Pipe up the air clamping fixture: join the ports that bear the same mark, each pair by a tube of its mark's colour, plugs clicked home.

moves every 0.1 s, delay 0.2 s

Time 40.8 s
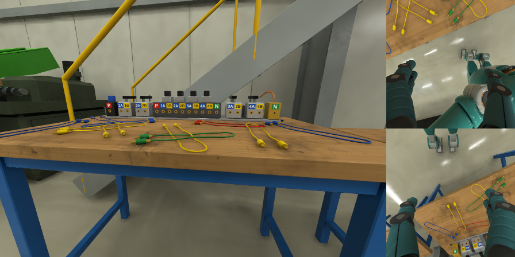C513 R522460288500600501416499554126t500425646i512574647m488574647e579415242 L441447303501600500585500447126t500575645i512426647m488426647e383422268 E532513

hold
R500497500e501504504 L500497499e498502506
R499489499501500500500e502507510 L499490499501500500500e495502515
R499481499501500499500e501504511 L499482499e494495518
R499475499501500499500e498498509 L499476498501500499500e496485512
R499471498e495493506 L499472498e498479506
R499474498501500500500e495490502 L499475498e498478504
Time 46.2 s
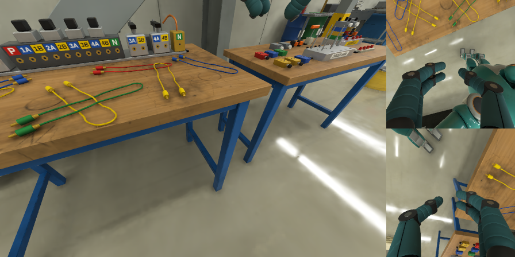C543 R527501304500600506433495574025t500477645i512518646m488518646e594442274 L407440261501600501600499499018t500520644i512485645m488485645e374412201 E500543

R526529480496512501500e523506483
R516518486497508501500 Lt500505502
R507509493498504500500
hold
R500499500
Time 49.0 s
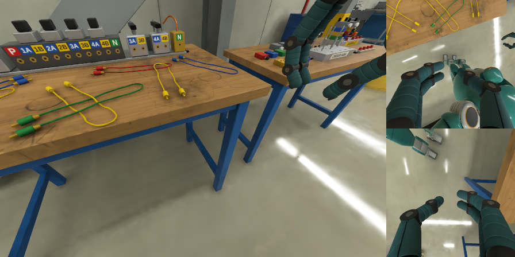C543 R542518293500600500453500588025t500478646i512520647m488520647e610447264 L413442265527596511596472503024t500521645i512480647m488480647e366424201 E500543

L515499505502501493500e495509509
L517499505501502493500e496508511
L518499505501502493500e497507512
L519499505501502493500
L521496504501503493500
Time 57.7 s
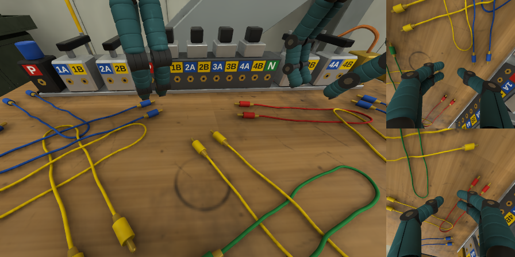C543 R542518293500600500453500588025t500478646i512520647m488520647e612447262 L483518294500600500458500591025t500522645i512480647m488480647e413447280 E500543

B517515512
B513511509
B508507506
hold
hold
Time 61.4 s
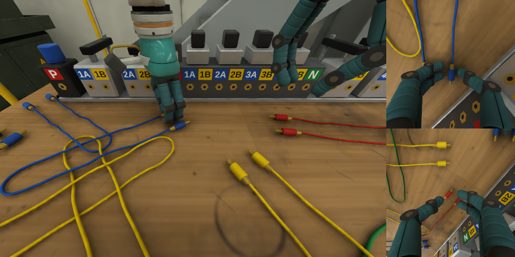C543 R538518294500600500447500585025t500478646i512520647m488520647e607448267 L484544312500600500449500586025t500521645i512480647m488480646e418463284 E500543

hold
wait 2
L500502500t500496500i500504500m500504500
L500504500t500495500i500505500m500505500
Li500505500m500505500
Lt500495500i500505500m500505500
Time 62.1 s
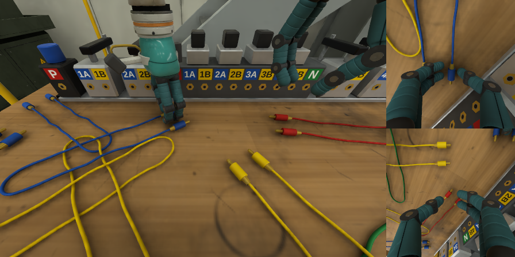C543 R538518294500600500447500585025t500478646i512520647m488520647e607448267 L484544312500600500449500586024t500521645i512480647m488480647e418463284 E500543

Lt500495500i500505500m500505500
Lt500495500i500505500m500505500
L500504498t500495500i500505500m500505500
Lt500499500i500505500m500501500
Lt500498499i500501499m500501499
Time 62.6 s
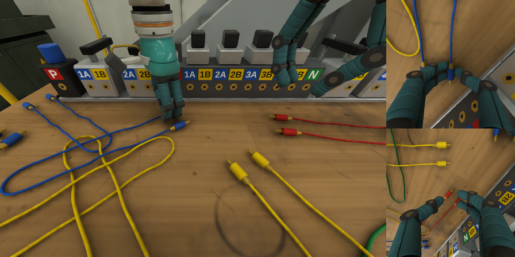C543 R538518294500600499447500585025t500478646i512520647m488520647e607448267 L484544312500600501449499586012t500516646i512487647m488486647e418463284 E500543

Lt500487494i500508496m500509496
Lt500477489i500515493m500517493
L500503498t500470483i500521489m500522489
L500499499t500472485
R498500500 L499494499
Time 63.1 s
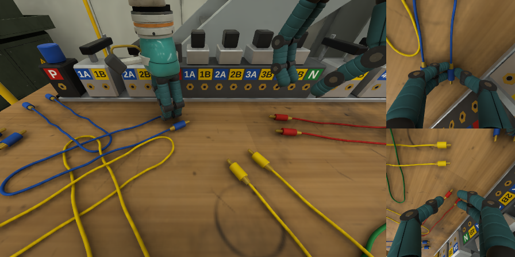C543 R538518294500600499447500585025t500478646i512520647m488520647e607448267 L484544312500600501449499586008t500514645i512490646m488488646e418463284 E500543

R490501501 L499484500t500473485
R479503503 L498476499500499500500
R465505504 L489469497500494500500
R454507505 L477465495500487500500
R448507506 L462472491500479500500e464478485
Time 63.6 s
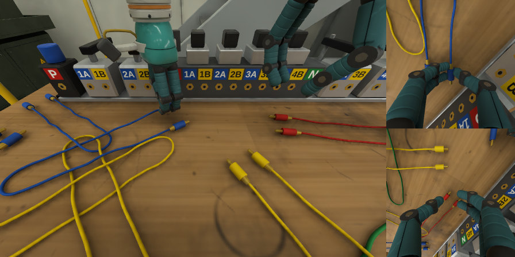C543 R532518295500600500447500585025t500478646i512520647m488520647e599449273 L483536311500600500447500585006t500513644i512491646m488489646e414458284 E500543

R446508506 L452482488500472500500e457482479
R447510506 L448488487499468500500e455487474
R450514505 L449490487499468500500e458489471
R458523504 L452491488499469500500e462490470
R467529503 L456492489500472501500e468491472
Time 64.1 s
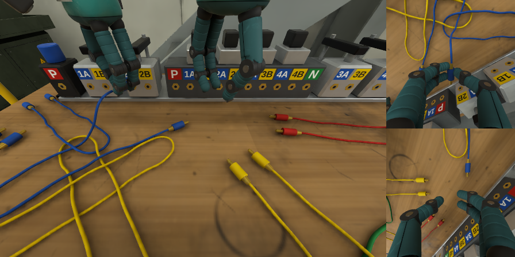C543 R506522298500600499447501585025t500478646i512520647m488520647e578453283 L463524307500600500417500556006t500513644i512491646m488489646e396450275 E500543

R479527502 L467494492500479501500e477493478
R489519502 L479496495499487500500
R496509501 L491498498499493500500
R499503500 L498500499
hold
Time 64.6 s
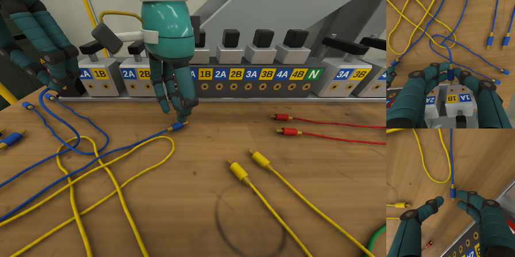C543 R490535300500600499447501585025t500478646i512520647m488520647e561462286 L441520302501600500401501513006t500513644i512491646m488489646e380445261 E500543

L500500500
R500501500
R499504501
R498508501500501500500
R497511501
R498513501
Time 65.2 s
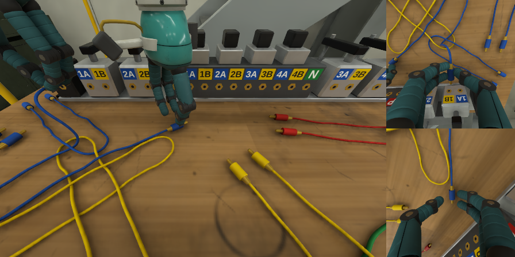C543 R490536300500600500447500585025t500478646i512520647m488520647e561463286 L441520302500600500401500512006t500513644i512491646m488489646e380445261 E500543

R499512501
R500509501
R500505500
hold
hold
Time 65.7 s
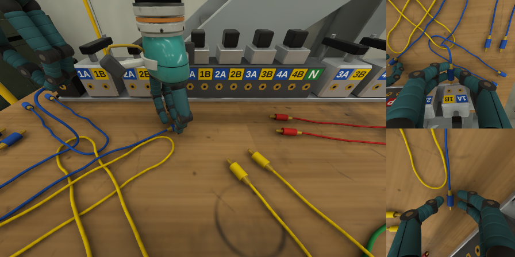C543 R489542301500600500448500585025t500478646i512520647m488520647e560466285 L441520302500600500401500513006t500513644i512491646m488489646e380445261 E500543

hold
R500501500
R500504500
R500506499
R500506500
R500500500
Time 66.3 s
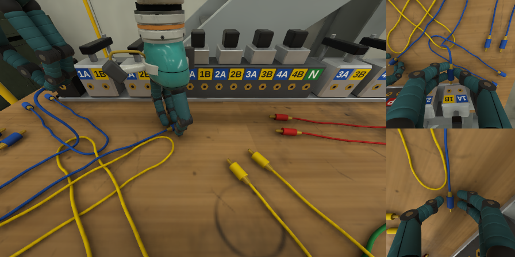C543 R489544301500600500448500585025t500478646i512520647m488520647e560467285 L441520302500600500401500513006t500513644i512491646m488489646e380445261 E500543

hold
Ri500501500m500501500
hold
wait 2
R500502500t500505500i500495500m500495500
R500504500
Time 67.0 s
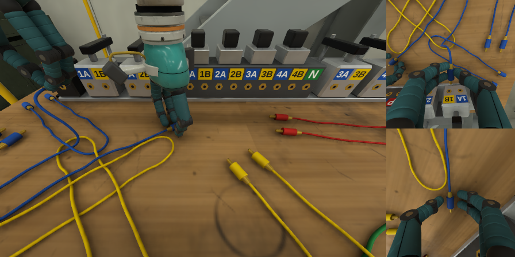C543 R489544301500600500448500585025t500478646i512520647m488520647e559467285 L441520302500600500401500513006t500513644i512491646m488489646e380445261 E500543

Rt500505500i500495500
Rt500505500i500495500m500495500
Rt500505500i500495500m500495500
Rt500505500i500495500m500495500
Rt500506500i500495500m500495500
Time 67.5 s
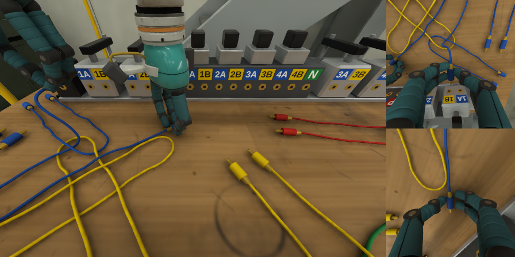C543 R489544301500600500448500585013t500484646i512514647m488514647e559468285 L441520302500600500401500513006t500513644i512491646m488489646e380445261 E500543

Rt500501500i500495500m500501500
Rt500503499i500499500m500499500
Rt500513494i500492496m500491496
Rt500524488i500485492m500482492
R500503500t500530483i500479489m500477489
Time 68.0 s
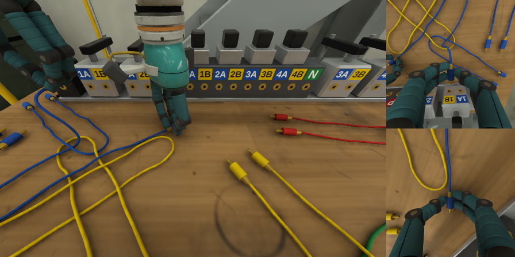C543 R489544301500600499448501585010t500484646i512511647m488513647e559467285 L441520302500600500401500513006t500513644i512491646m488489646e380445261 E500543

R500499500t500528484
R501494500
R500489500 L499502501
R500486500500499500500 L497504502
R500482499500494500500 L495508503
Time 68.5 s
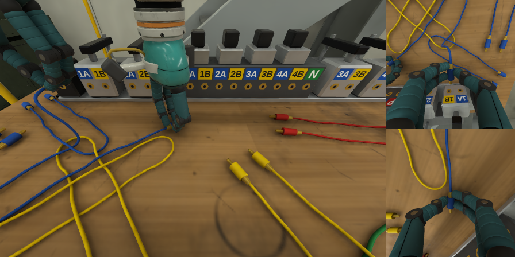C543 R489541301500600500448500585006t500488644i512510646m488512646e560466285 L441520302500600500401500513006t500513644i512491646m488489646e380445261 E500543

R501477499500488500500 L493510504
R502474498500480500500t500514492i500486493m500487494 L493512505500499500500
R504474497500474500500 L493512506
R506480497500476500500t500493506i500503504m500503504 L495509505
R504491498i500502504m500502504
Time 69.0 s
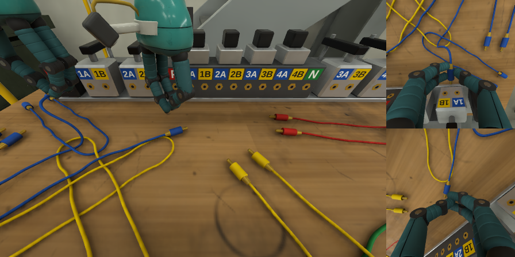C543 R489530300500600500430500571000t500500639i512502643m488502643e561461286 L438525304500600500401500512006t500513644i512491646m488489646e380447261 E500543

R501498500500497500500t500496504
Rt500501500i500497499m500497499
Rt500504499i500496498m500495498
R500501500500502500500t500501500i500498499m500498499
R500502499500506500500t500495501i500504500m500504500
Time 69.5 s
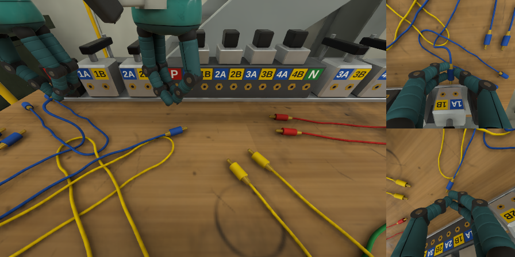C543 R491526300500600500419500558000t500495644i512503646m488504646e563458285 L437526305500600500401500512006t500513644i512491646m488489646e380448261 E500543

R499505497500512500500t500488501i500512500m500512500
R498508496500519500500t500484501i500516500m500516500
R497510495500523500500
R497510495500524500500
R497510495500521500500
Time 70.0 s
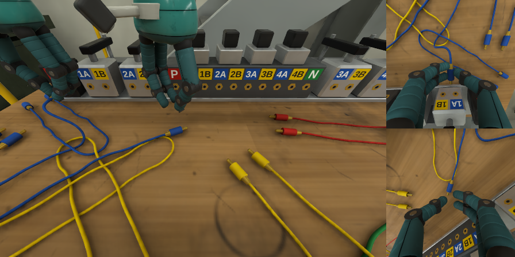C543 R490529298500600500434500575015t500483645i512515646m488515646e563459286 L437526305500600500401500512006t500513644i512491646m488489646e380448261 E500543

R498509496500516500500i500502500
R498508496500510500500
R498506497500505500500
R499504498
R500502499
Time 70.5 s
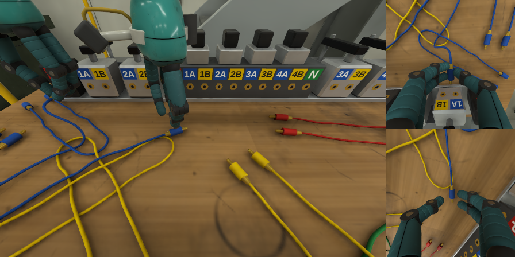C543 R489534296500600500459500591025t500479646i512520646m488520646e562463286 L437526305500600500401500512006t500513644i512491646m488489646e380448261 E500543

hold
hold
R500505502499499500500
R499509504
R499513504500499500500
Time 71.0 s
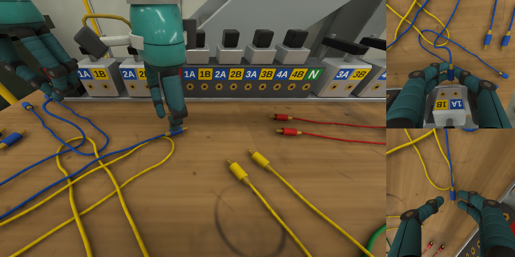C543 R489535296500600500460500592025t500479646i512521646m488520646e561463286 L437526305500600500401500512006t500513644i512491646m488489646e380448261 E500543

R500514503
R500514501
R500512500e498504500
R500510500e498502500
R500508500t500504500i500496500m500496500
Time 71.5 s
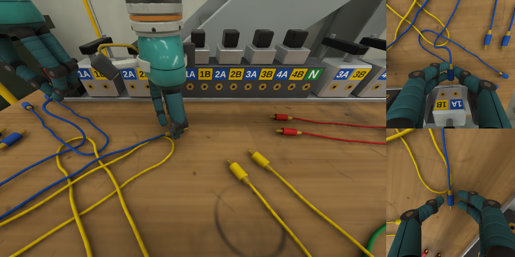C543 R488542297500600500459500591025t500479646i512521646m488520646e560467285 L437526305500600500401500512006t500513644i512491646m488489646e380448261 E500543

R500506500t500505500m500495500
Rt500505500i500496500
R500505500t500505500i500496500m500495500
Rt500505500i500496500m500495500
Rt500506500i500496500
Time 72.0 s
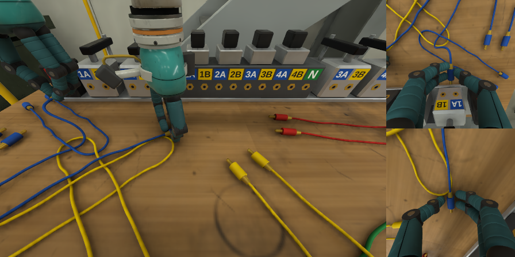C543 R488544297500600500458500591018t500481646i512517646m488516646e560468285 L437527305500600500401500512006t500513644i512491646m488489646e380448261 E500543

Ri500496500m500495500
Rt500506499i500496500m500495500
Rt500504499i500496500m500501500
Rt500502499i500495500m500501500
Ri500495500
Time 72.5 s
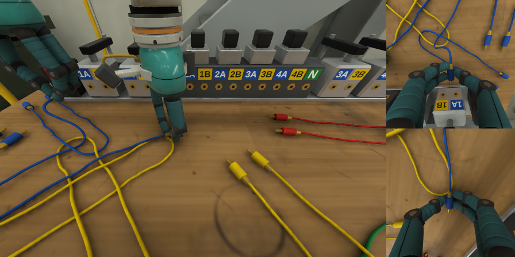C543 R488544297501600499458501591011t500483646i512511646m488511647e560468285 L437527305500600500401500512006t500513644i512491646m488489646e380449261 E500543

Rt500507498i500497499m500495499
Rt500519492i500490495m500487495
R500505501t500529485i500483490m500480490
R500504501t500530483i500481489m500479489
R500499501t500529485i500481490
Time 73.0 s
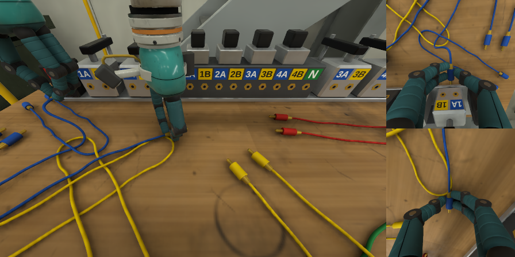C543 R488544297500600499458501591007t500484645i512508646m488510646e560468285 L437526305500600500401500512006t500513644i512491646m488489646e380448261 E500543

R501494501t500528485
R500490501
R500490500
R500487500
R500483500
R500488500
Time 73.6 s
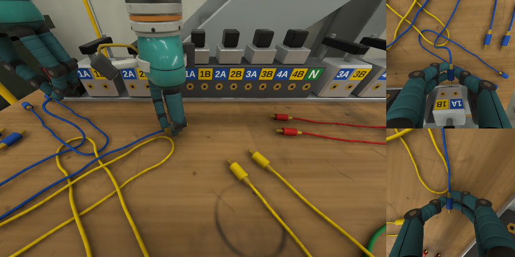C543 R488541297500600500459500591006t500485645i512508645m488510646e560466285 L437526305500600500401500512006t500513644i512491646m488489646e380448261 E500543

hold
hold
hold
R500496500 L499502500
R500492500500499500500 L498503501
R501486500500494500500 L497504502
